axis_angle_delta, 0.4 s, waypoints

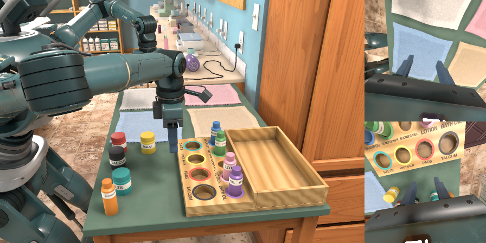R 432 -197 131, 0 0 -100, -1 -100 0, 45. L 379 229 154, 0 0 -100, 100 -1 0, 58. Base. Camera 396 -853 522, 8 89 -45, 99 -11 -2

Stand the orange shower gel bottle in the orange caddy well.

right position: -11.6 -6.5 -0.4; rotation: 0.25 0.97 0.03 0.5; gripper: 4.9
left position: 0.0 0.0 0.0; rotation: 0.77 -0.64 0.02 0.1
base: 0.0 0.0 0.0
